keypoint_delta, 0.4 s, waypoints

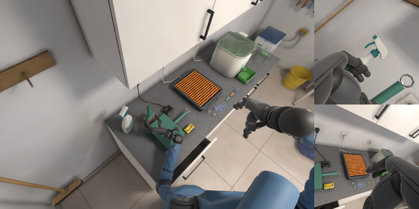R 329 545 276, 0 100 0, 4 0 100, 96, tips 17 -13 122, 29 106 123, 6 107 125, -18 107 121. L -12 998 508, -40 -5 91, 91 2 40, 53, tips 17 -12 124, 27 -81 125, 6 -81 125, -16 -81 121. Camera 1405, 2 85 53, 100 -3 0

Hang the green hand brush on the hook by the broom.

R500500500500500500500500500 L483507540487499494511500505t500494500i500508500m500508500r500508500
